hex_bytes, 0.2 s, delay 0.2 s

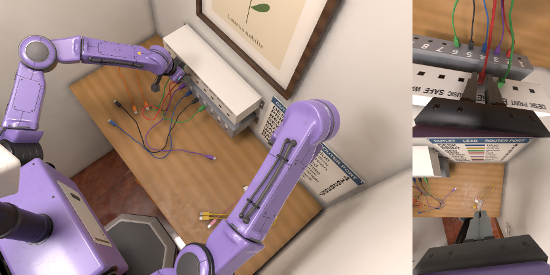R 194 675 243, 3 100 3, 76 0 -65, 4. L -73 972 689, 38 87 31, -63 0 77, 21. Base. Camera 1220, 1 91 40, 100 -1 0

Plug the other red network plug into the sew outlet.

800800800800800800FFF7FC8008058087F77FCC75800800800
